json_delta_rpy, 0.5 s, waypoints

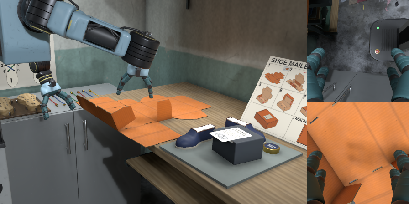R 459 -50 993, 1 26 -97, 87 -48 -12, 112, tips 18 -66 131, 19 66 131, -19 66 131, -19 -66 131. L 220 194 877, 18 -47 -86, -98 -4 -18, 106, tips 19 61 131, 19 -61 131, -19 -61 131, -19 61 131. Base. Camera -213 -1201 1376, 53 79 -31, 84 -55 1

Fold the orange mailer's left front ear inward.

{"right": {"position": {"x": -39.4, "y": -9.2, "z": -49.5}, "rotation": {"roll": -15.1, "pitch": 0.7, "yaw": 31.5}, "thumb": {"thumb_x": 0.0, "thumb_y": 0.6, "thumb_z": 0.0}, "index": {"index_x": 0.0, "index_y": 0.8, "index_z": -0.4}, "middle": {"middle_x": 0.0, "middle_y": -0.1, "middle_z": 0.1}, "ring": {"ring_x": 0.0, "ring_y": 0.1, "ring_z": 0.0}}, "left": {"position": {"x": -0.6, "y": -13.8, "z": 0.5}, "rotation": {"roll": -1.5, "pitch": -0.8, "yaw": -0.4}, "thumb": {"thumb_x": 0.0, "thumb_y": 0.1, "thumb_z": 0.0}, "index": {"index_x": 0.0, "index_y": -0.3, "index_z": -0.1}, "middle": {"middle_x": 0.0, "middle_y": -0.3, "middle_z": -0.1}, "ring": {"ring_x": 0.0, "ring_y": 0.3, "ring_z": -0.1}}, "base": {"forward": -0.1, "left": -0.1, "turn_left": 0.0}}
